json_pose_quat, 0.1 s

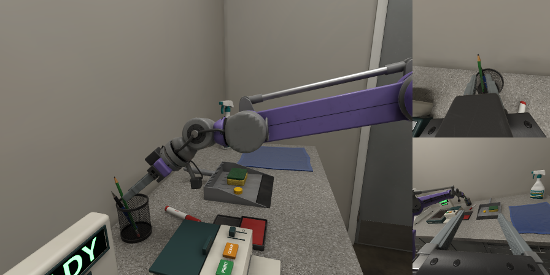R 349 -36 332, 47 86 -20, 79 -51 -35, 80. L 500 772 131, 43 64 -63, 83 -56 0, 21. Camera -65 834 405, 87 -42 -25, -45 -89 -4
{"right": {"position": [0.349, -0.036, 0.332], "rotation": [0.419, -0.726, -0.267, -0.475], "gripper": 0.080}, "left": {"position": [0.500, 0.772, 0.131], "rotation": [0.202, -0.799, -0.423, -0.378], "gripper": 0.021}}

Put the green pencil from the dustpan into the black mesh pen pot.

{"left": {"position": [0.498, 0.769, 0.133], "gripper": 0.022}}
